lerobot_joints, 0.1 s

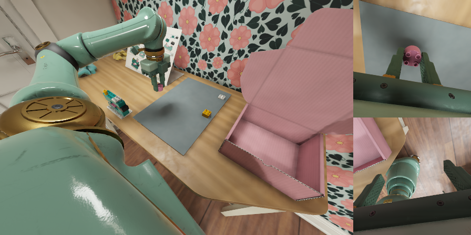R joints 133 49 -98 108 -108 122 -162, 457 -227 229, 0 0 -100, 0 -100 0, 110. L joints 79 88 -53 117 141 -127 -6, 392 440 128, 0 0 -100, 99 16 0, 30. Torso joints 243. Base. Head 49 49. Camera 159 59 424, 43 50 -75, 75 -66 0
{"right_j1.pos": 132.8, "right_j2.pos": 49.1, "right_j3.pos": -97.8, "right_j4.pos": 108.4, "right_j5.pos": -108.0, "right_j6.pos": 122.0, "right_j7.pos": -162.3, "right_grip.pos": 100, "left_j1.pos": 78.6, "left_j2.pos": 88.3, "left_j3.pos": -53.5, "left_j4.pos": 117.3, "left_j5.pos": 140.6, "left_j6.pos": -127.2, "left_j7.pos": -5.9, "left_grip.pos": 28, "t1.pos": 243.1, "forward.pos": 0.0, "left.pos": 0.0, "turn_left.pos": 0.0, "pan.pos": 48.7, "tilt.pos": 48.8}

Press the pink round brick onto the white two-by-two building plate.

{"right_j1.pos": 132.9, "right_j2.pos": 49.1, "right_j3.pos": -97.8, "right_j4.pos": 108.5, "right_j5.pos": -108.0, "right_j6.pos": 122.0, "right_j7.pos": -162.3, "right_grip.pos": 100, "left_j1.pos": 78.0, "left_j2.pos": 100.7, "left_j3.pos": -54.4, "left_j4.pos": 121.5, "left_j5.pos": 141.8, "left_j6.pos": -121.2, "left_j7.pos": -16.1, "left_grip.pos": 18, "t1.pos": 243.1, "forward.pos": 0.2, "left.pos": -0.2, "turn_left.pos": 0.0, "pan.pos": 48.7, "tilt.pos": 48.8}
